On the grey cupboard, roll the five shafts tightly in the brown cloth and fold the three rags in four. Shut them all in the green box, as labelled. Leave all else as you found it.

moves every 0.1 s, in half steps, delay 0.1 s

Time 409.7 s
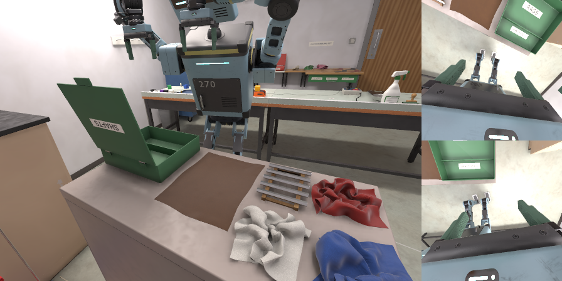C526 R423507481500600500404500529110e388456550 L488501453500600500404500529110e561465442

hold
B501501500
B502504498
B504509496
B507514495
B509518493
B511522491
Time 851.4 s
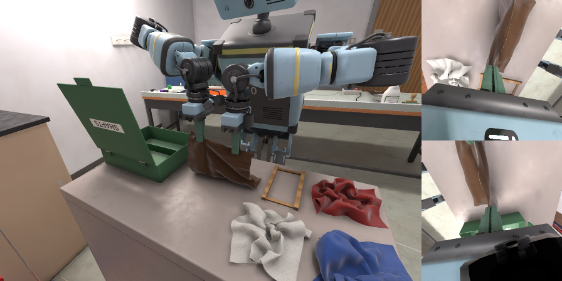C526 R490566395498600496453496412002e441483449 L517571379498600497547504588002e592510360

R535510565495500504500 L530510557492500505500
R537526566492500505500 L532524558492500505500
R536534567490500505500 L532532558491500504500e494504501
R535534565490500505500 L530532557491500504500
R528532553492500505500 L525528547492500505500
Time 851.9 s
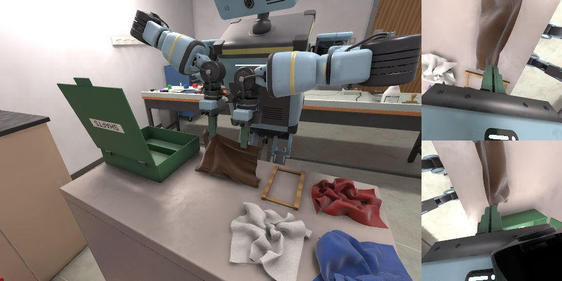C526 R499573413493599488453486413002e443480449 L526577395494599488546513588002e592510360

R522534540493500503500e522506476 L519528533492500505500
R519534533493500503500e520506475 L513528527492500505500
R517534532493500503500 L513530527492500505500
R513536527493500503500 L513532525493500503500
R512540522495500504500 L510534518496500502500
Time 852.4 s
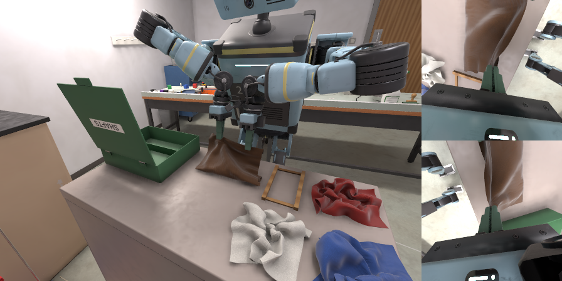C526 R505582423490598481454478414002e448484441 L530585404490598481545522586002e589515361

R512542519496500502500 L508534517496500502500
R510542518496500502500 L509534515496500502500
R506536513 L507530511496500502500
R503528507496500502500e512524481 L501524506496500502500
R501526503496500502500e515520484 L501522503494500501500
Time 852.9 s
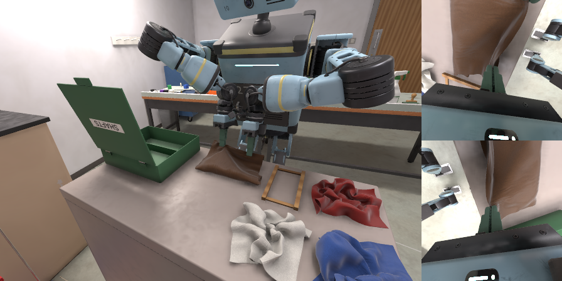C526 R507593427488597477454474415002e452493434 L532594407488597477545526586002e586521362

R501524503496500502500 L502520501
R501516503 L502514501
R500504500 L500502500499500502500
L500500500
hold
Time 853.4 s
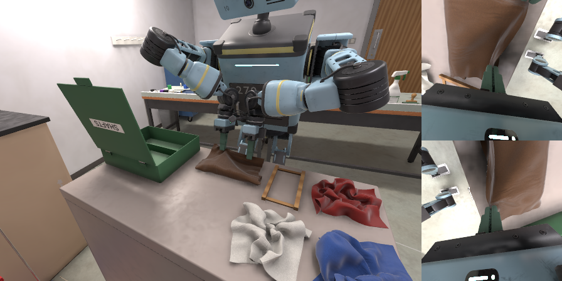C526 R507596427487596476455472415002e454496432 L532597407487596475545528585002e585523362

hold
R500504500 L500504500
R498508499 L499508497
R498510499 L499510497500502500500
R499510497 L499510497
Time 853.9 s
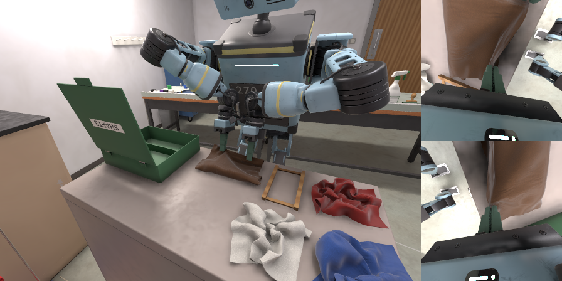C526 R506597427487596476455472415002e453497432 L532598407487596476545528585002e585524362

R501510498 L499510497
R500508500500500500507 L498508499500500500510e497498501
L500504500500500500507
R499502502500500500512 L499502502500500500508
R501502503 L501502503
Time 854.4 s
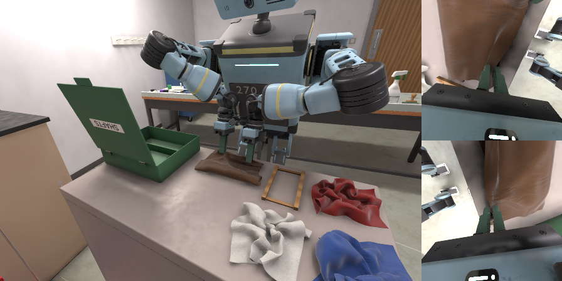C526 R506599427487596476455473415015e454499431 L532600407487596476545528585008e585524363

R502500504500500500507 L501500503500500500514
L502498504
R502498501 L502498504500500500517
R502492501 L502492501501500498500
R502486501501500498505 L502486501
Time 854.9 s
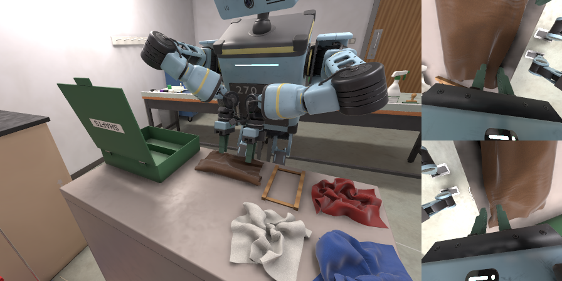C526 R507599427487596476455473415022e454499431 L532600407487596476545527585025e585524363

R500482500504500498500 L501484503503500499500
R500482500504500498503 L502484504504500498505
R499484502503500499500 L502482504
R498484499503500499507 L500482500504500498507
R492482486506500499500 L490482489507500497500
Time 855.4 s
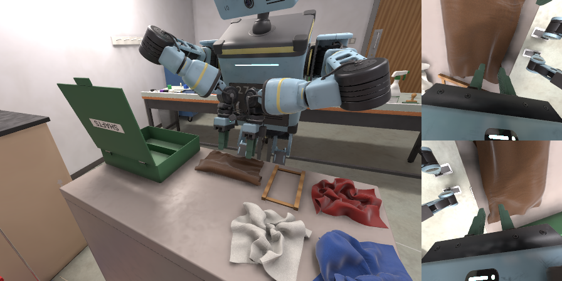C526 R507594428488597478454475414036e452495433 L533595408488597478546525585036e585522362

R486482470508500495508 L481484478508500495508
R483482463509500494500 L478484474509500496500
R483484463509500494507e489474521 L477484473509500496507
R483484463508500495500e491478518 L477482473508500495500
R482482465509500496508 L478482474509500494508
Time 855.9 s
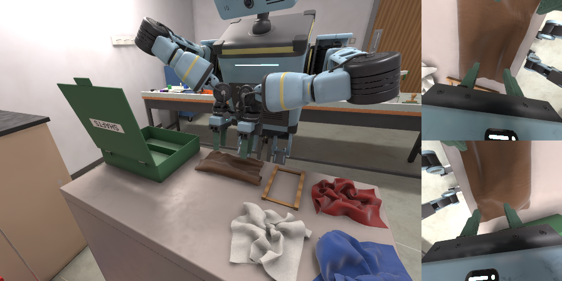C526 R503589418493599486453485413052e448487440 L527590401493599487547515587052e588518361

R482482465509500496500 L477482473510500495500
R482486465508500495506 L477486473509500496506
R482494465508500495500 L480494476507500497500
R484502466508500495506 L483502478505500496506
R485506467507500497500 L483506478507500497500e494500501
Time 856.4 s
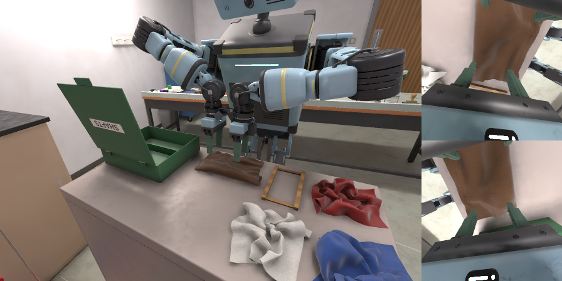C526 R498586409497600495453494412072e444488443 L521587394497600494547506588072e589517361

R483506468507500497506 L482506477507500497506
R483504468507500497500 L483504475507500497500
R484504469507500497500 L485504479507500497500
R492504483 L491504487504500498500
hold
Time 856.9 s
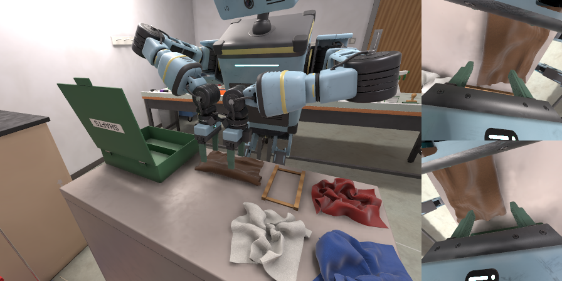C526 R494588401500600500453500412078e443492442 L517589389500600500547500588078e587518361

R500500500
hold
R500502500500500500497 L500502500500500500497
R499514497e506500494 L498514499500500500497
R498528496 L498528499
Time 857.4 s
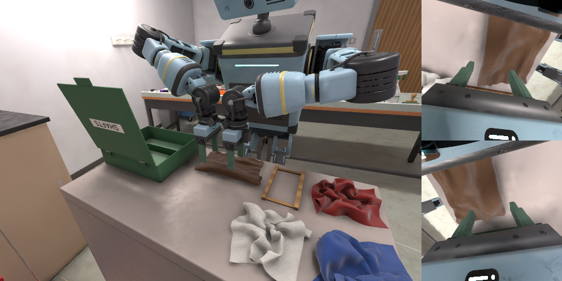C526 R494589401500600500453500412075e444492441 L517590389500600500547500588075e587519361

R498534496 L501534498
R499532497e495528492 L499530497
R499520497e494524498 L500520500
R498506499497502501500
hold
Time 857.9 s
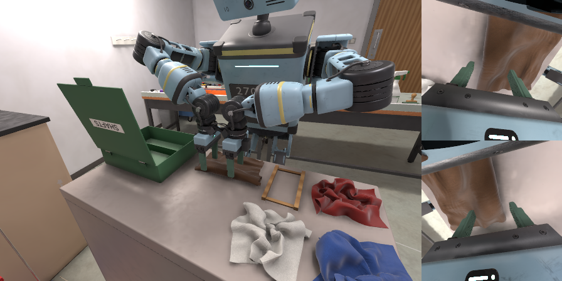C526 R494595400500600500453500412075e443497440 L517596388500600500547500588075e587523362

R500500500500500500500
hold
R500500500
hold
R500504500 L500504500
R500508500 L500508500
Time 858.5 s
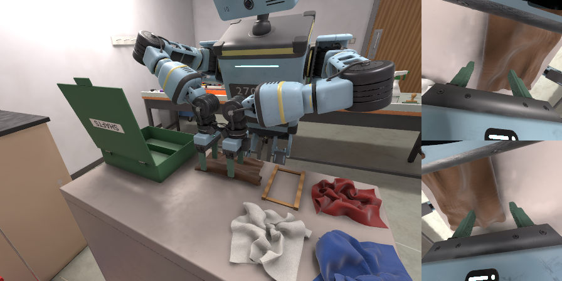C526 R494595400500600500453500412075e443497440 L517596388500600500547500588075e587523362

R500510500 L500510500
R500510500 L500510500
R502510501 L500510500
R502510501 L500510500e495498504
R500510500 L498510499
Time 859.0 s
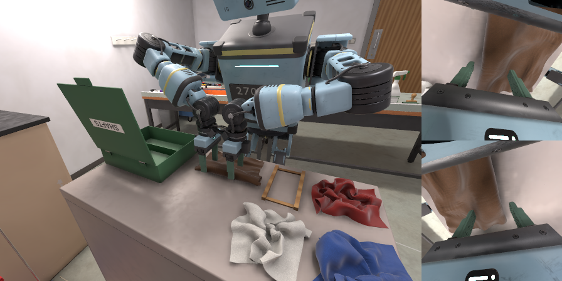C526 R494598400500600500453500412075e443499439 L517598388500600500547500588075e586524362

R500510500 L498510499500498500500
R501514503e496518500 L502512501
R500510500500498500500e491518504 L500508500
R500510500e491520504 L499510502
R500508500e494520501 L499508502
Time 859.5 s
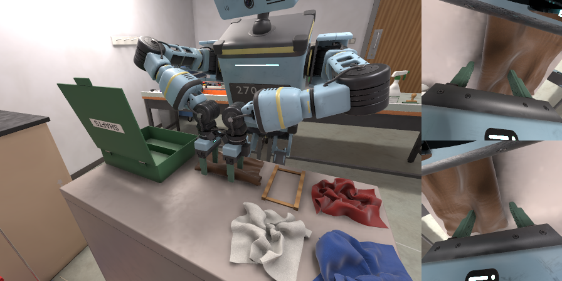C526 R494601400500600500453500412075e443502439 L517601388500600500547500588075e586525362

Re493514503 L500506500
hold
hold
hold
hold
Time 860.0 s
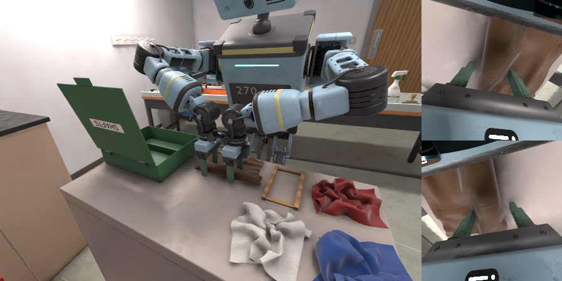C526 R494602400500600500453500412075e442505439 L517602388500600500547500588075e586526362

R502502501500500500495 L502500501498500499495
R502502501500500500492 L503500502498500499492
R502500504 L502500504
R502500504500500500496 L501502503500500500496
R501500503 L501502503
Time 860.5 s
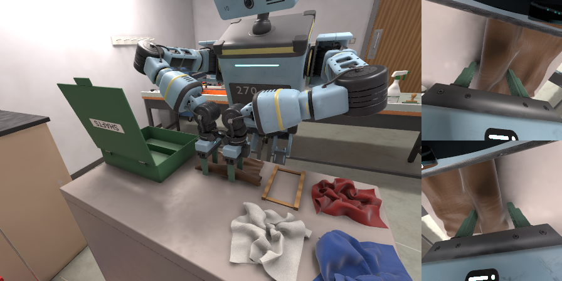C526 R494602401500600500453500412063e442505439 L517602389501600499547500588063e585525362

R501500503500500500496 L503500502500500500496
R501500503 L503500502
R502500504502500501496 L501500503500500500497
L501502503
R502500501500500500495 L501502503500500500494
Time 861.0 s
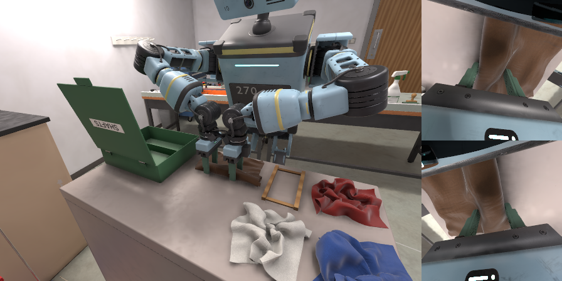C526 R495602402500600501453500412055e442505439 L518603390501600500547500588056e585526362

R502502504 L502500504
hold
R501500503 L502500501
R501500503500502500496 L502500501500502500496
hold
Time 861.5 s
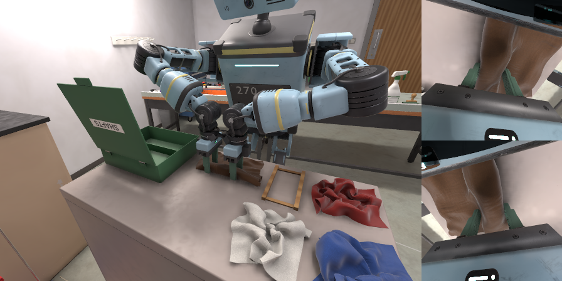C526 R495602403500600500453500412047e442505439 L518603390501600499547500588047e586526362

R500500500500500500500 L500500500
hold
hold
R500500500500500500495 L500500500500500500496
hold
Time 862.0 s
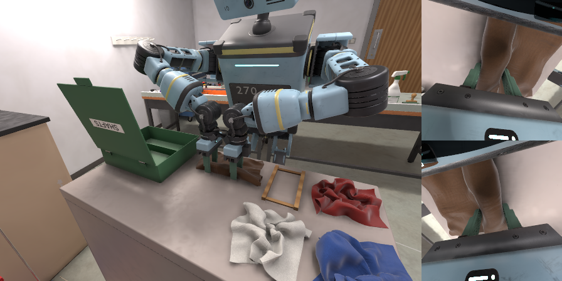C526 R495602403500600500453500412043e442505439 L518603390501600499547500588044e586526362

R500500500500500500496 L500500500500500500495
hold
L502500501500500500490
L502500501500500500490
hold
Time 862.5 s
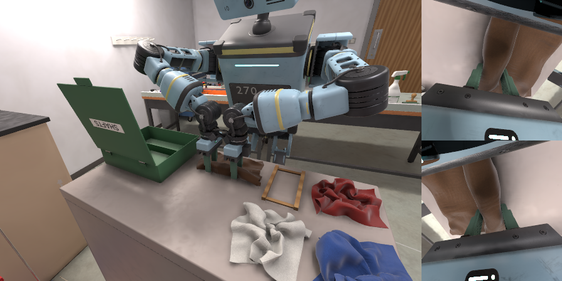C526 R495602403500600500453500412040e442505439 L518603390500600499547501588039e586526362

L499502502
hold
hold
R500500500 L500500500500500500500
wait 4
R500500500500500500492 L500500500500500500504
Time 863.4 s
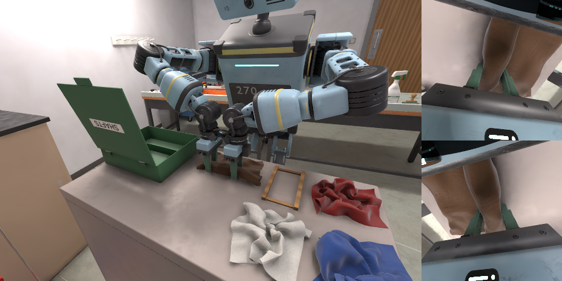C526 R495602403500600500453500412040e442505439 L518603390500600499547501589039e586526362

R500500500500500500490 L500500500502502501490
hold
L501502503
hold
hold
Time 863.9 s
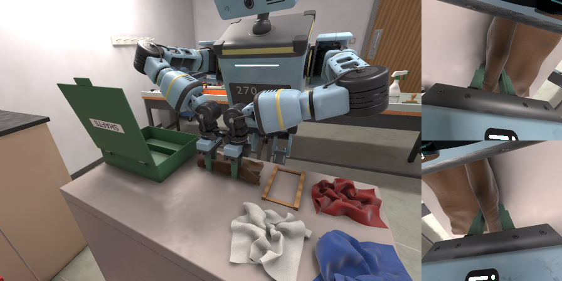C526 R495602403500600500453500412031e442505439 L518603390500600500547500588030e586526362

hold
R500500500500500500490 L500500500500500500470
R500500500500500500490
R500500500498500499490
R500502500498500499490
